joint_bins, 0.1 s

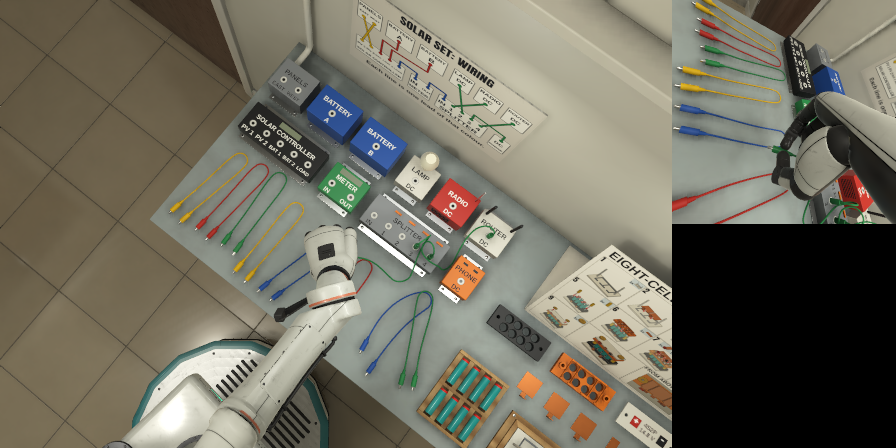R joints -8 10 114 21 42 -89, 586 138 71, 6 -19 -98, 51 85 -13, 0, tips 24 52 154, 26 77 156, 9 64 89, -14 61 79, -31 60 72. Torso joints 431. Base. Camera 496 43 1404, 12 11 -99, 72 -70 1

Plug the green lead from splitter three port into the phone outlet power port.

126 125 131 117 117 136 1 128 128 128 128 128 128 128 128 128 128 128 128 128 128 128 128 128 128 128
